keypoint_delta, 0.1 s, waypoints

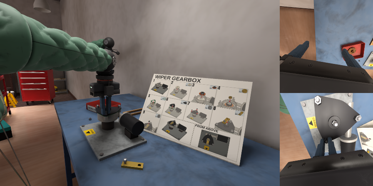R -138 205 547, 0 100 0, 78 0 62, 12. L -259 59 1185, 0 100 0, 44 0 -90, 110. Camera 1183, 1 22 98, 100 -3 0

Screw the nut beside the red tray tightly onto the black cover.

R501500500483499509515499490 L500500500500500500500500500
